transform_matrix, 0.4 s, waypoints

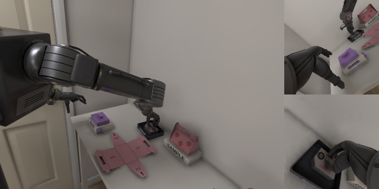R 552 -415 46, -2 -1 -100, 69 -73 -1, 25, tips 13 20 104, 20 58 105, 6 59 105, -8 34 51, -18 34 46. L 414 4 152, 29 -26 -92, -70 60 -39, 81, tips 13 11 103, 20 -89 105, 6 -89 105, -9 -34 55, -18 -33 50. Base. Camera -305 -516 639, 89 19 -42, 25 -96 9
right matrix: 0.725 0.688 -0.022 0.552 0.688 -0.726 -0.010 -0.415 -0.023 -0.008 -1.000 0.046; gripper: 0.025; thumb: 0.013 0.020 0.104; index: 0.020 0.058 0.105; middle: 0.006 0.059 0.105; ring: -0.008 0.034 0.051; little: -0.018 0.034 0.046
left matrix: -0.649 -0.703 0.291 0.414 -0.761 0.595 -0.258 0.004 0.008 -0.389 -0.921 0.152; gripper: 0.081; thumb: 0.013 0.011 0.103; index: 0.020 -0.089 0.105; middle: 0.006 -0.089 0.105; ring: -0.009 -0.034 0.055; little: -0.018 -0.033 0.050
base: 0.000 0.000 0.000

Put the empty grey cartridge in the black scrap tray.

right matrix: 0.725 0.688 -0.007 0.543 0.688 -0.725 -0.019 -0.408 -0.018 0.009 -1.000 0.092; gripper: 0.060; thumb: 0.013 0.001 0.105; index: 0.020 0.078 0.105; middle: 0.006 0.078 0.105; ring: -0.008 0.033 0.055; little: -0.017 0.032 0.048
left thumb: 0.012 0.010 0.103; middle: 0.005 -0.089 0.105; little: -0.017 -0.033 0.050
